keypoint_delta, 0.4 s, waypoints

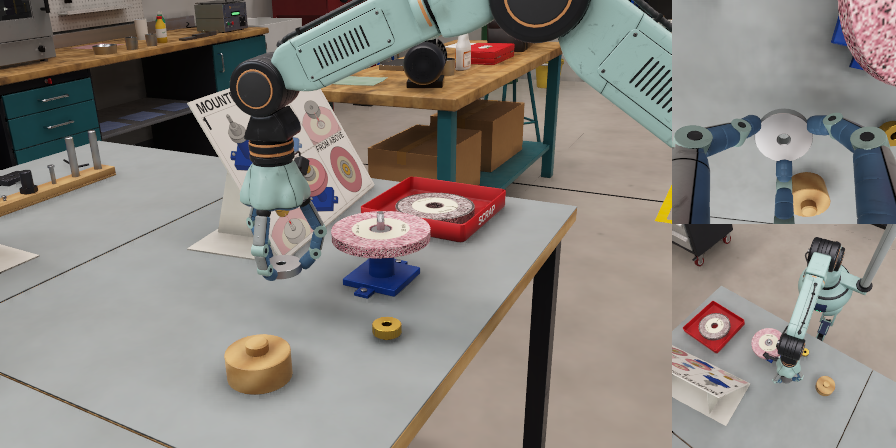R -97 402 884, 0 100 0, 63 0 -77, 50, tips 0 -34 145, 28 17 145, -27 16 145. Base. Camera 476, -2 37 93, 100 5 0

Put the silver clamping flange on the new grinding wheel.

R550427527510501488491501511t500538480i456473467m544475468 B500500500
